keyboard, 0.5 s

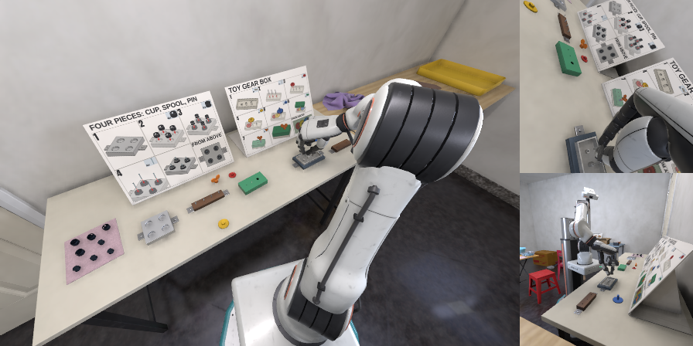R 195 559 610, -3 96 28, -96 -10 25, 0, tips 21 56 177, 23 77 178, 9 62 100, -14 58 89, -30 57 80. Base. Head -15 49. Camera 622, 0 75 66, 100 0 0

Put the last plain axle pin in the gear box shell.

> f5 s1
